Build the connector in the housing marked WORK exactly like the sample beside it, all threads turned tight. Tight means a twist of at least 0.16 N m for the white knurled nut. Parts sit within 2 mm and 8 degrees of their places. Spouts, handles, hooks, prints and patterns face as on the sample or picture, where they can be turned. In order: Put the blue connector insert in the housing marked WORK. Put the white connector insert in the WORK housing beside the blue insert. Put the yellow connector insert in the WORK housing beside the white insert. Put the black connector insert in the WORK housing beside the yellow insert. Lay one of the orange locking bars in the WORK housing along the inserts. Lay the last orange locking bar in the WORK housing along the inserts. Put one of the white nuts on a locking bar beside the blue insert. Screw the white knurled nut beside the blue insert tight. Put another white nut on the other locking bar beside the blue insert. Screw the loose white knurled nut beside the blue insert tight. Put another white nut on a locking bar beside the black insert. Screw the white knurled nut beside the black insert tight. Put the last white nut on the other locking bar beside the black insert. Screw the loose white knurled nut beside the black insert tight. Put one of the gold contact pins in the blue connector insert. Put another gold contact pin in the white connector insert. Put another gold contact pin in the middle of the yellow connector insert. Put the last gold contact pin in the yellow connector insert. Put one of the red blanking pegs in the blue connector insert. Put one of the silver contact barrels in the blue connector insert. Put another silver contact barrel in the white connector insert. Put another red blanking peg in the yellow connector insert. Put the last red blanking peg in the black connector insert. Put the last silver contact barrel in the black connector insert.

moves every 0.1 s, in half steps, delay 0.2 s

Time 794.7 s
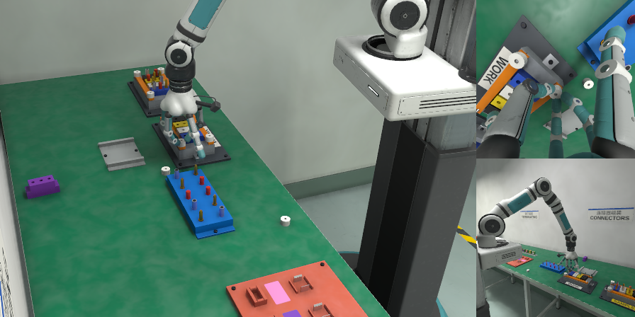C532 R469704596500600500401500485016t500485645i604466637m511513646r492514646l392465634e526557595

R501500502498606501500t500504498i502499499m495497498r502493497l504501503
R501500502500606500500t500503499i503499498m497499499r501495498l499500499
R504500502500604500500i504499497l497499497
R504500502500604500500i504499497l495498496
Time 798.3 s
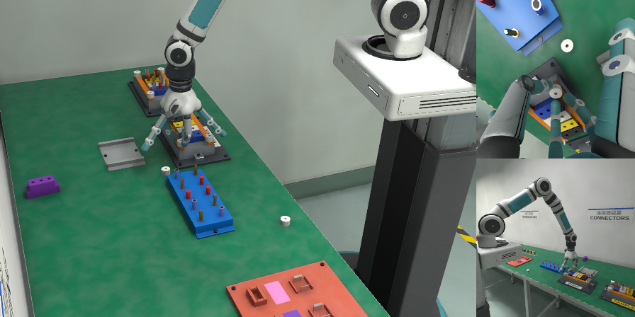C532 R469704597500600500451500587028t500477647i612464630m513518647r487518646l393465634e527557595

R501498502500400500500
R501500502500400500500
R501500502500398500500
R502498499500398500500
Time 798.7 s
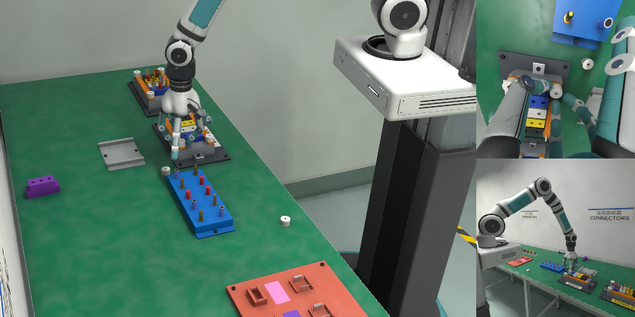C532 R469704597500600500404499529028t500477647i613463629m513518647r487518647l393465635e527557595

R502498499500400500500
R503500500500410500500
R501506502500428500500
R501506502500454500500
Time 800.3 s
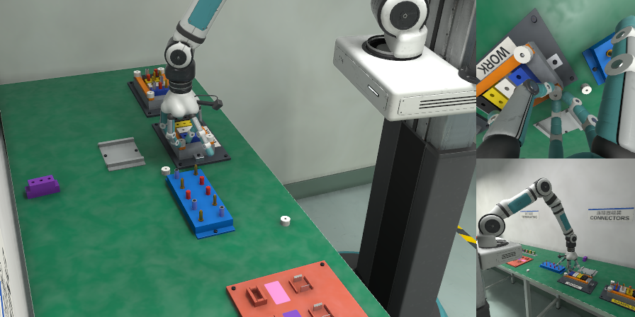C532 R469705596500600500406500466018t500483647i613463629m512513647r491515647l392465633e526558595

R503496500500604500500t500524483i494502505m482485485r508478485l506502505
R501496502500606500500t500522484i494502505m481487486r505477486l506502505
R501496502500602500500t500520487i494502505m481490488r503477488l506502504
R501496502500584500500t501522484i494502504m477489485r504475485l504501503
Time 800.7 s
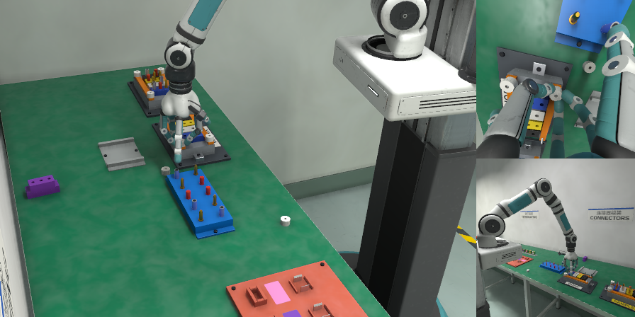C532 R469705596500600500409500541016t500485645i605466636m514509646r496517646l396466637e526558595

R501496502500564503500t501525481i494502504m475487483r505473483l503501502
R501496502500536503500t501526480m474487482r505471482l504501502
R501494502500512500500t501526480i495502503m473488482r504471482l501500501
Rt502526481r503470482l502501501
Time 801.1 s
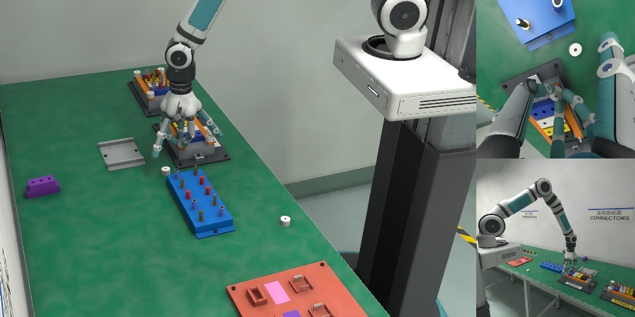C532 R469706596500600500445500584016t500486645i598468641m516508645r497517645l401468640e526558595

Rt502526480m472489482l502501501
R500494503500500500500t502520486m479489486r505476486l501501501
R500494503500484500500t501507496i501500500m493496497r502492497l499499499
R501494502498468501500t500499500i501499499m500501500r500501500l498499499
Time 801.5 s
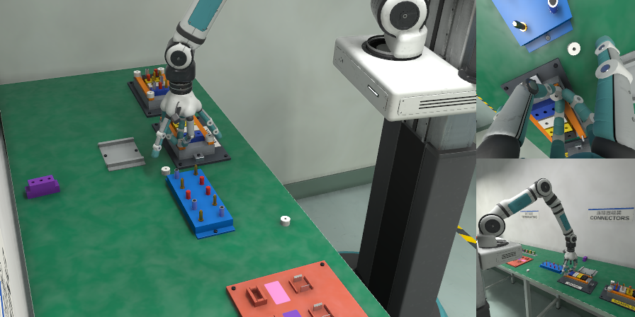C532 R469706596500600500446500584016t500486645i594470643m516508645r498517645l404469642e526558595

R501494502498462501500m500501500
R500496500500462500500t500500499m500501499r499501499
R500496500500468500500m500500499
R503492500500476500500t500499499i501500500m501502500r498502500
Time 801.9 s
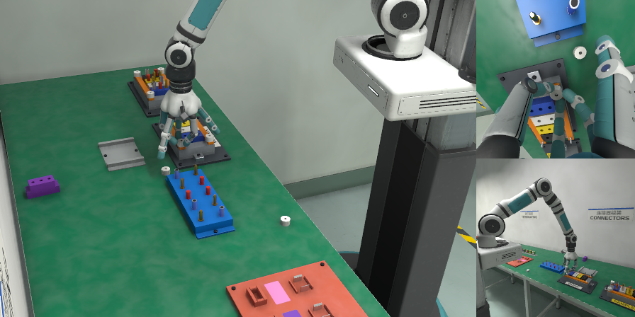C532 R469705597500600500428500569021t500483646i595469643m517509646r497518646l402468641e526558596

R503486500500488500500t500499499
R502482499
R498476491500506500500t500498501i507498496m499504501r496500501l494498496
R491472482500512500500i510497493m497505501r494499501l490497493
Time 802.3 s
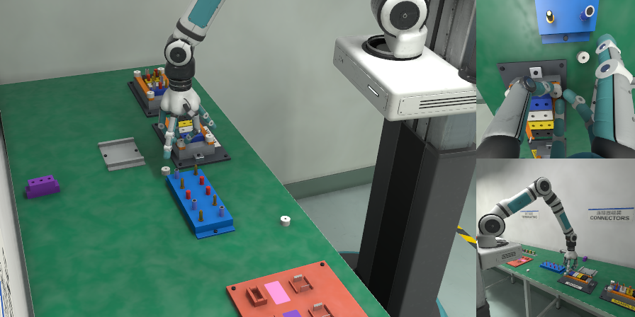C532 R468703596500600500418500558024t500482645i596469642m518511646r495520645l402468641e527557595

R480480460500524500500t500497502m497505501r494498501
R472494443500534500500t500498501i507498494m497504500r495499501l492497493
R469514440500534500500i508498493l493498494
R473530448500530500500t500499500i507498494m499502500l493498494
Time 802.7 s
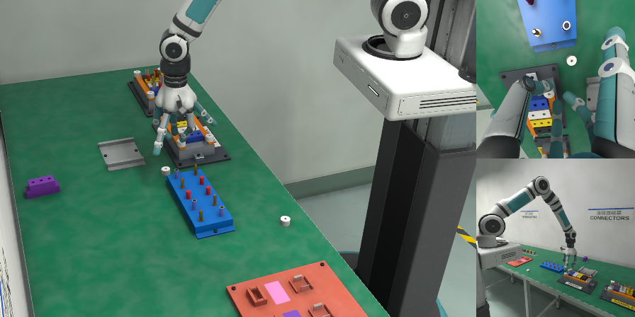C532 R465699590500600500427500568026t500479646i605466636m515515647r489518646l395466636e528555593

R482540463500522500500l496499497
R491544482498512501500l497499497
R498538494
R500528500
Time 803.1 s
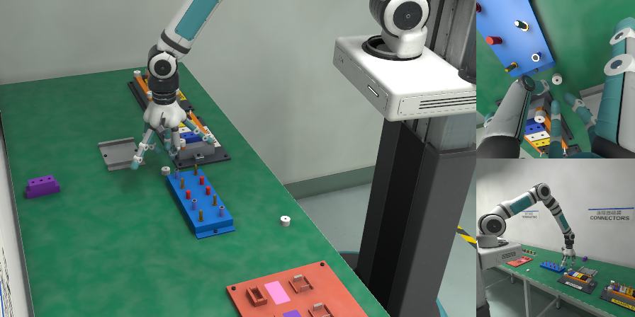C532 R460706580501600500442500581028t500478646i612464630m513517646r488518647l389464631e523562586

R501516502
hold
R501500502
hold
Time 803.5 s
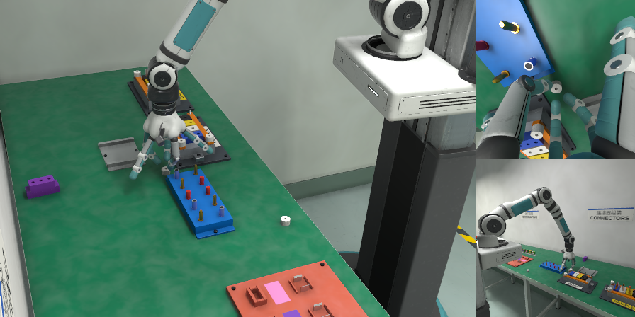C532 R460712579500600500443500582028t500478646i612464630m513518646r488518647l387463629e521567586

hold
Ri500500499
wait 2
R501502502t500498500m501502500r498502500
R500508503i500500501
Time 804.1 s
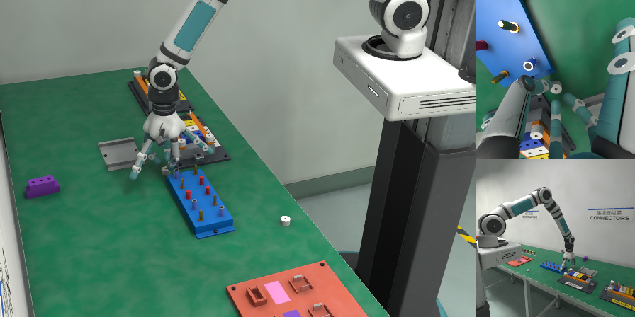C532 R460712579500600500442500582028t500478646i612464629m513518646r488518647l387463629e521568586

R501516502t500498500m501502500
R501522502i500500501
R503518500
R501508502
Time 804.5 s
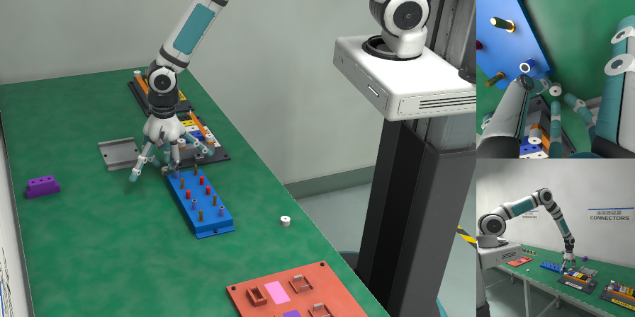C532 R459715579500600500442500582032t500476646i613464629m514519646r486520647l387463629e520569586

hold
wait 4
Rt500503500m498497500r502497500
Rt500507500m496495500r504494500
Rt500510500m494492500r506492500
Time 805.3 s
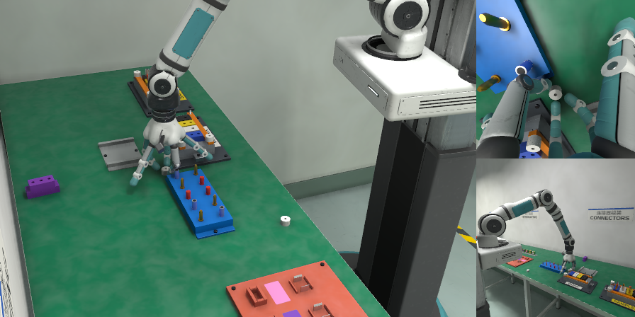C532 R459717579500600500442500582033t500476646i612464630m514520646r486520647l387463629e519571586

Rt500502499m499498499r501498499
Rt500506497i499500500m496495497r504495497l503501503
Rt500510494i496501503m494492495r506492495l506502505
Rt500513494i494502505m493491495r507491495l506502505
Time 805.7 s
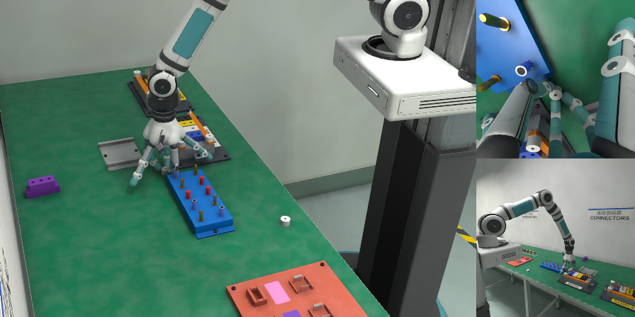C532 R459717579500600500442500582021t500482646i612464630m511515647r489515647l387463629e519571586

Rt500511494i494502505r506491495l506502505
R503496500i496501503l506502505
R503492500l506502505
R502478503500496500500i499500501l506502504
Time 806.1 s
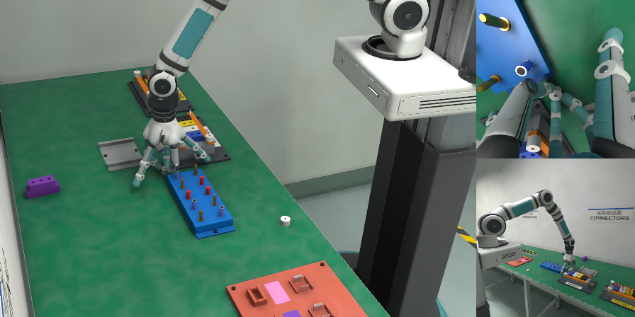C532 R459717579500600500442500582017t500484646i602467638m510514646r490514646l394466635e519571586

R503460508500490500500l506502504
R503442518500476500500
R506430531500458500500l506502503
R511434544500438500500
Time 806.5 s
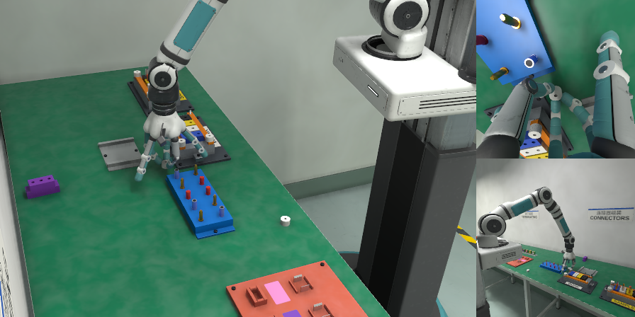C532 R460711580500600500438500578017t500484645i600467640m510514646r490514646l401468640e520568586

R514448555500422500500i499500500m494491494l504501502
R513466560502414499500l505502502
R513482560502412499500i498501501
R513494560500412500500i495502503m495491495l504501502
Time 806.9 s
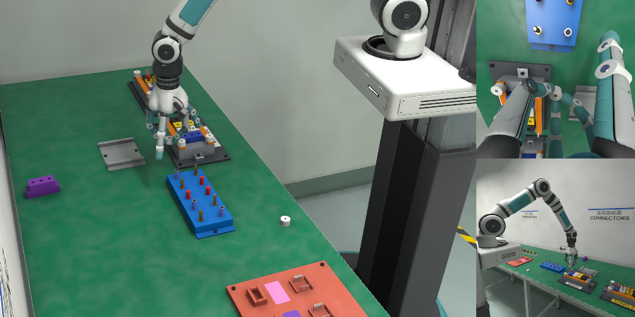C532 R462698591500600500408500538017t500484645i599467640m510514646r490514646l407470643e526557591

R513498560500412500500
R513498560500412500500
R513498560500410500500i497501502
R516498561501410502500
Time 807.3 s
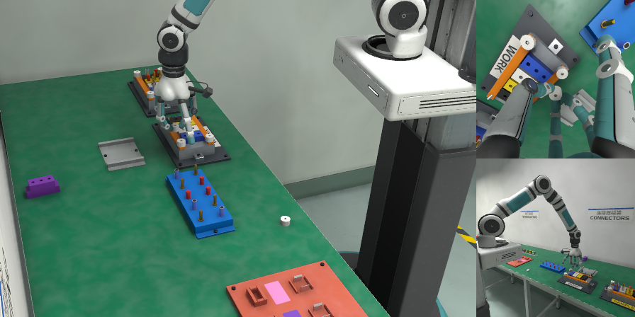C532 R464697604500600500404500472017t500484646i595469643m510513646r490514646l411471645e528555598

R516498561503412500500
R515498559502412499500
R512500559500412500500
R513500560500412500500
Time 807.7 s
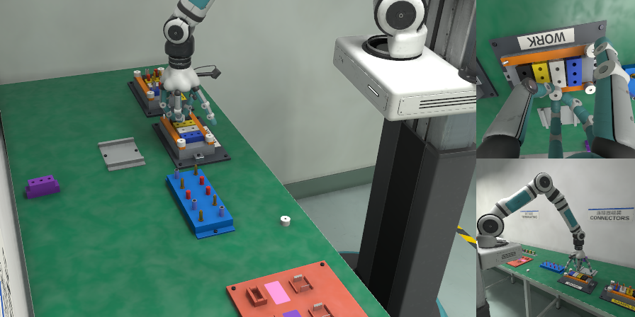C532 R467697617500600500443500418017t500484646i593470644m510513646r491514646l411471645e530554605

R516498561500410500500
R515498559501410502500
R513498556501414502500
R512498549502426499500
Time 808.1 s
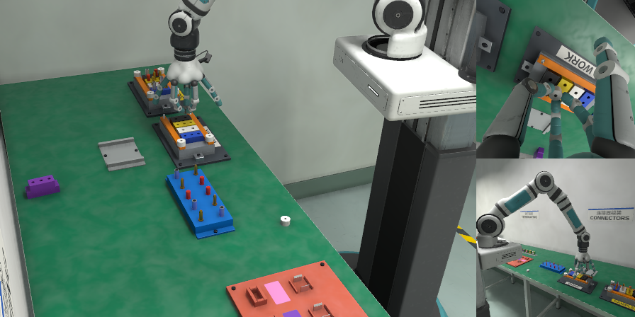C532 R470697630500600499507499400017t500484646i593470644m510513646r491514646l411471645e531555612

R510498540502442499500
R509500528501458502500
R505504516501472502500
R503512508500486500500
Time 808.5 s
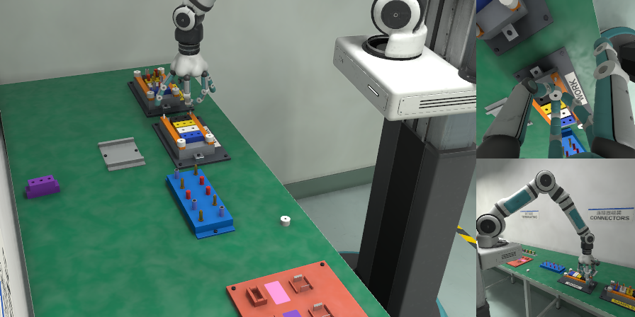C532 R472697641500600500555500416017t500484646i593470644m510513646r491514646l411471645e532555618

R502516503
R503512500
hold
R502500499
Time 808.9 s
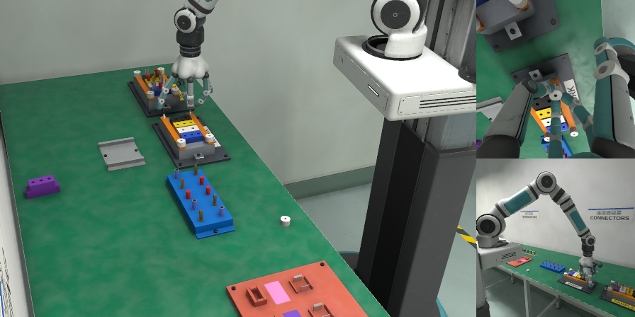C532 R472700642500600500563500422017t500484646i593470644m510513646r491514646l411471645e531557620

hold
hold
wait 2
R503498500500498500500
Ri501500499m494492495r505491495
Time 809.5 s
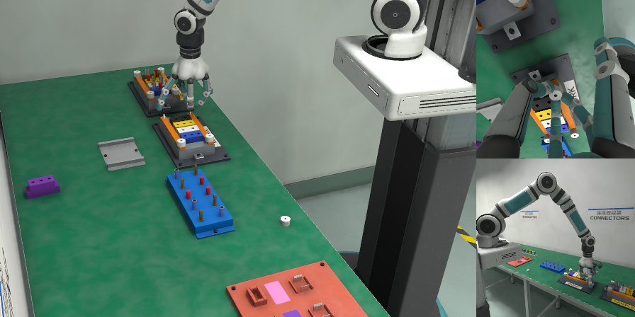C532 R472701642500600500562500422017t500484646i593470644m510513646r491514646l411471645e531558620

hold
R500502500
R500506500i498501501
R502510499
